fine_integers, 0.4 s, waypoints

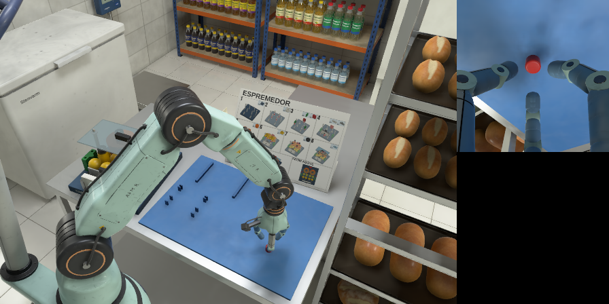R 350 -308 63, 0 0 -100, 90 44 0, 38, tips 0 -27 146, 23 14 147, -23 14 146. Base. Camera -308 -531 1022, 65 37 -66, 50 -87 1
35005,-30790,6301,16644,26609,31,3815,0,-2697,14646,2344,1353,14678,-2350,1367,14638,0,0,0

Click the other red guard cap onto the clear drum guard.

35048,-30715,2611,16654,26621,34,2582,0,-1989,14526,1579,948,14452,-1641,923,14459,-4,4,0
